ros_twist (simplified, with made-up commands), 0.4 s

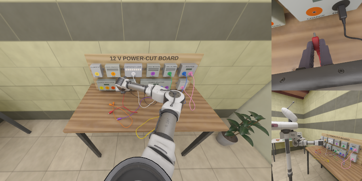R 883 150 880, 53 5 -84, 9 -100 0, 13. Base. Camera 254 5 1438, 76 4 -65, 6 -100 0

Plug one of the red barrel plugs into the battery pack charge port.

twist: {linear: {x: 0.057, y: -0.001, z: -0.011}, angular: {x: 0.00, y: 0.01, z: -0.06}}
gripper: {position: 0.000}
cmd_vel: {linear: {x: 0.000, y: 0.000}, angular: {z: 0.000}}
